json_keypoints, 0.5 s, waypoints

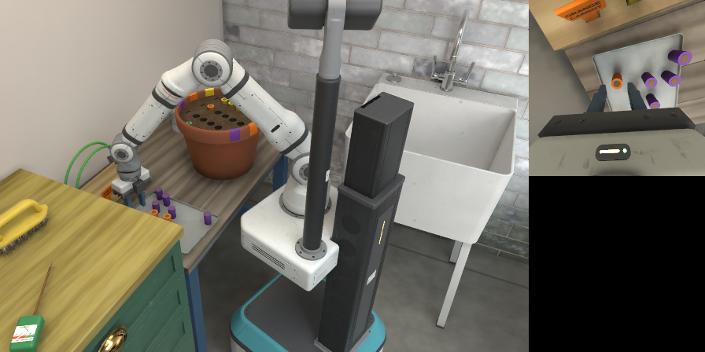R 454 360 77, 0 1 -100, 9 -100 -1, 38. Base. Camera -576 920 1046, 52 -60 -61, -75 -67 1
{"arm": {"points": [453.7, 358.8, 197.4, 451.4, 388.5, 77.6, 456.4, 330.7, 77.2]}, "base": [0.0, 0.0, 0.000]}

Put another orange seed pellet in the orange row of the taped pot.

{"arm": {"points": [454.5, 358.2, 170.7, 452.1, 387.8, 50.9, 457.1, 330.0, 50.6]}}
